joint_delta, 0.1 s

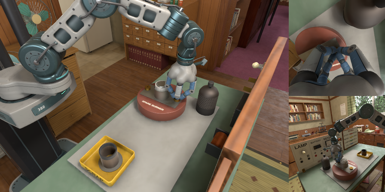R joints -18 -13 46 77 -6 61 116, 602 301 98, -8 2 -100, 17 -99 -3, 2, tips 0 -14 158, 13 0 158, 0 7 155, -15 0 158. Torso joints 592. Camera 767 -296 584, -37 69 -63, 89 46 -3

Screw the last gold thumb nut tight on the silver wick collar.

R455561505513501488793512t500500499i499500500m500513506r503500498
